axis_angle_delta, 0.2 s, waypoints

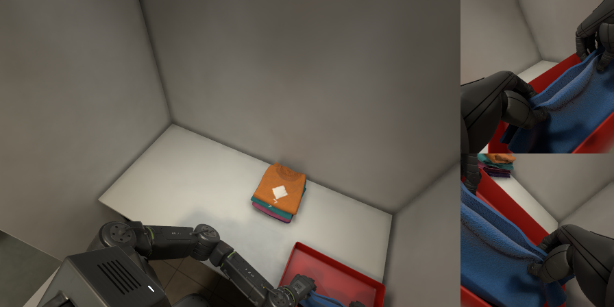R 589 -279 94, 15 8 -99, 86 48 17, 5, tips 13 32 104, 17 50 104, 4 50 105, -11 47 102, -24 48 92. L 523 -158 93, 36 -27 -89, -93 -22 -30, 3, tips 14 -31 104, 17 -48 105, 4 -47 104, -11 -42 102, -24 -43 92. Base. Camera 212 -132 1069, 35 52 -78, 83 -56 -1

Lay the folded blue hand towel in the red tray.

right position: 1.9 0.9 -0.8; rotation: -0.62 0.78 0.00 1.6; gripper: 0.0; thumb: 0.2 1.8 -0.8; index: -0.1 -0.9 -0.3; middle: 0.0 -0.4 -0.2; ring: 0.0 0.0 0.0
left position: 1.9 1.1 -0.8; rotation: -0.20 0.98 0.01 2.9; gripper: 0.0; thumb: 0.2 -2.1 -0.9; index: -0.1 1.3 -0.5; middle: 0.0 0.5 -0.2; ring: 0.0 -0.1 0.0; little: 0.0 0.0 0.0
base: 0.0 0.0 0.0
